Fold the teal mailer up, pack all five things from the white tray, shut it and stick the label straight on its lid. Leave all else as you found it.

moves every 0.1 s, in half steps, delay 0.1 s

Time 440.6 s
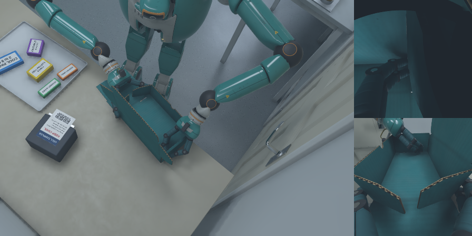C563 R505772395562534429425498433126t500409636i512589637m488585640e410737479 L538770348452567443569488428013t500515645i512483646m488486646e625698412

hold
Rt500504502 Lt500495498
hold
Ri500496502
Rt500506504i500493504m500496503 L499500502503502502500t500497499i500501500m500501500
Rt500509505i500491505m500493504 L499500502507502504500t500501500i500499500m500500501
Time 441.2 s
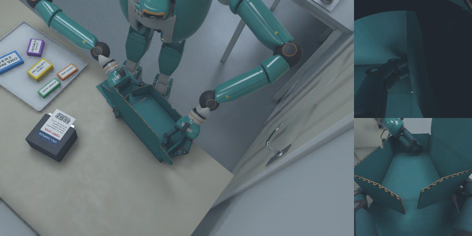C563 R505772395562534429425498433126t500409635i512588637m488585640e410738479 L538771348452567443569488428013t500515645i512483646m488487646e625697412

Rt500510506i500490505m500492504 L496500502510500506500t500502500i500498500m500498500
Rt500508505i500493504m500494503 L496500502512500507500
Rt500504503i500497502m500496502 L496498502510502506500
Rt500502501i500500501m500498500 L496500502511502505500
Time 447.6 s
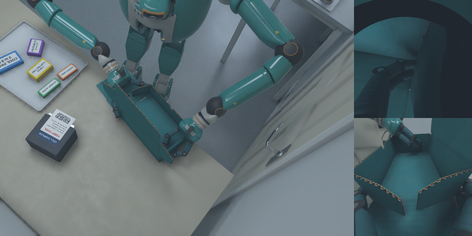C563 R505772395562534429425498433126t500410635i512588637m488585640e410738479 L536770349438561451568511427005t500519645i512499639m488496641e628700414

Rt500511506i500491505m500490504
Rt500512507i500489506m500489505
Rt500510505i500492504m500491504
Rt500508504i500496502m500493503
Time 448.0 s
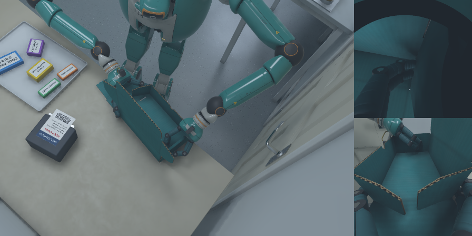C563 R505772395562534429425498433126t500412637i512585639m488583641e410738479 L536770349437560451568511427005t500519645i512499639m488496641e628700414

Rt500506503i500498501m500495503
Rt500504502i500500501m500496502 Li500492505m500490504
Rt500505503i500498501m500495502 L496526495492502514500i500490506m500486505
Ri500497502m500494503 Li500488506m500485505
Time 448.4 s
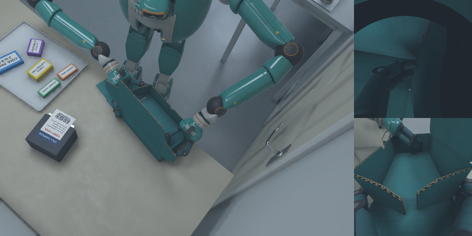C563 R505772395562534429425498433126t500411636i512586639m488584641e410738479 L536770348437560450568511428009t500518645i512494643m488490644e628701414

Li500491505m500493502
Rt500506504 Li500499501m500502499
Li500503499m500506498
Rt500505503i500498501m500496502 Li500505498m500506498
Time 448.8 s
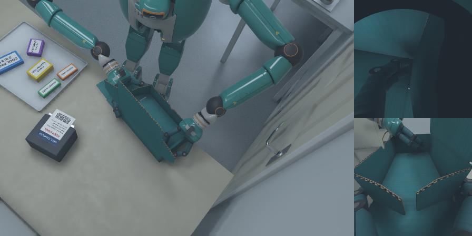C563 R505772395562534429425499434126t500411636i512585639m488583641e410738480 L536770348438560450568511428014t500517645i512488646m488485645e628701415

Rt500504502i500499500m500498501
Rt500503502i500500499 Li500502499
Ri500501500
hold
Rt500505503i500499501
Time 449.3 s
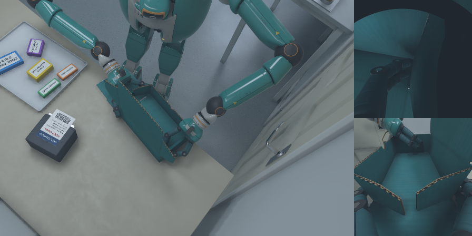C563 R505772395562534429425499433126t500410636i512587638m488584641e410738479 L536770348438560450568511428010t500517645i512492644m488489644e628701415

Rt500504502m500499500
Rm500499501
Rt500503502i500499501 L496528500
Rt500505503i500498501m500497502 L496532500
Rt500506504i500496502m500495502
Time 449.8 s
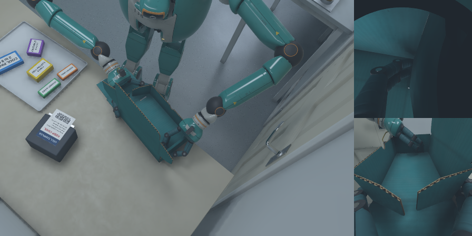C563 R505772395562534429425499434126t500410636i512587638m488584641e410738479 L536770348438560450568511428010t500517645i512492644m488489644e628701414

Ri500497502m500496502 L497534501
Rt500504503i500498501m500498501
Rt500504502i500499500
L497534501
Rt500503502i500500501 L497530501494504510500
Rt500504503i500499501 L497524501496504510500
Rt500507504i500497502m500496502 L497518501496502510500
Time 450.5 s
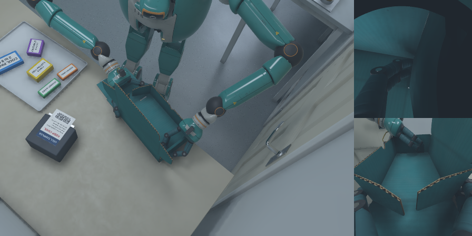C563 R505772395562534430425499434126t500409635i512588638m488584641e410738479 L536770348438561450568510428010t500517645i512492644m488489644e627700414

Rm500497501 L498510499496502510500
Rt500506504m500498501 L498506499498504508500
Rt500505503i500498501m500499501 L497502501499502506500
Rt500506503i500497501m500498501 L497500501502502504500
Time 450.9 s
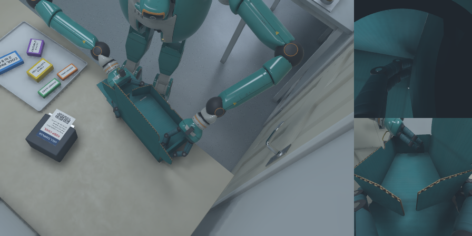C563 R505772395562534430426499433126t500409636i512587638m488584641e409738479 L536770348438562451568511428010t500517645i512492644m488489644e627699414

Rt500506503 L496502502507504497500
Rt500504502i500498501 L497502501506504494500i500501500
Rt500507504i500496503m500496502 L499502502504502498500i500503500
Rt500511506i500492504m500493503 Li500504500
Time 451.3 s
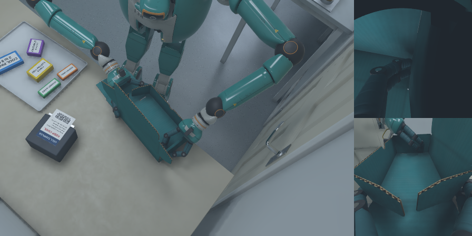C563 R505771395562534429426498433126t500410636i512588637m488585640e409737479 L536769348440565454568512427009t500516644i512491645m488489644e624693412

Rt500516508i500488506m500489505 Li500505499m500501499
Rt500515508 Li500505498
Rt500513507i500492504
Ri500494503
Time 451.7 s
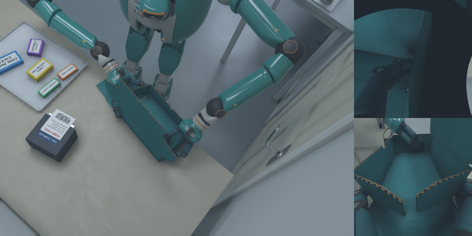C563 R505771395562534430426498433126t500412637i512584639m488583641e409737479 L536769348439565454568512427007t500516644i512493645m488489643e624693412

Rt500512506m500491504
Rt500510505i500496502m500493503 Lt500501500i500491500m500489503
Rt500509505i500497502m500494503 Lt500501500i500493499
Lt500499500i500493499
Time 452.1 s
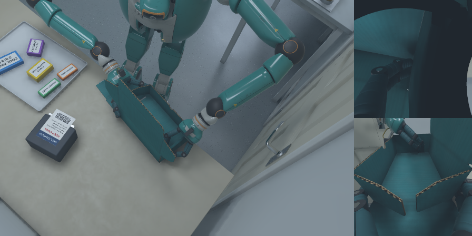C563 R505772395562534430426498433126t500412637i512584639m488583641e409737479 L536770348439565454568512427016t500518645i512488645m488483645e624694412

Rm500494503 Lt500497499i500493498
Rt500508504m500494503 Li500491500
Rt500507504m500495503 Li500489501
Rt500506503i500497501m500496502
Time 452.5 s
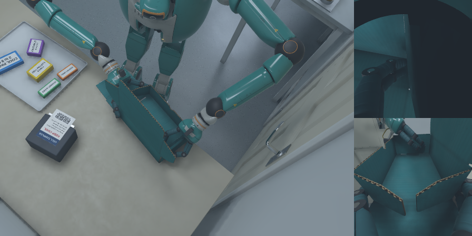C563 R505772395562534430426498433126t500412637i512585639m488584641e409737479 L536770348439565454568512427024t500519645i512478644m488479646e624694412

hold
Rt500505503i500498501
Rt500506504i500497502m500495503 Li500507501
Rt500509505i500495503m500493503 Li500507501m500501501
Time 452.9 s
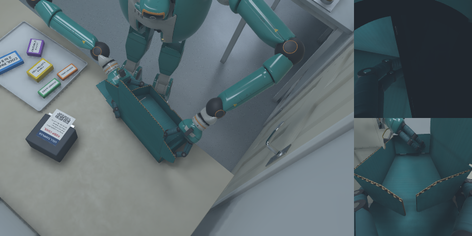C563 R505772395562534430426498433126t500412637i512585639m488584641e409737479 L536770348439565454568512427026t500519645i512474645m488478646e624694412

Li500508501
Rt500507504i500497502m500495502 Li500510500
Rt500506504m500496502 Li500511499
Rt500505503i500498501 Li500511498
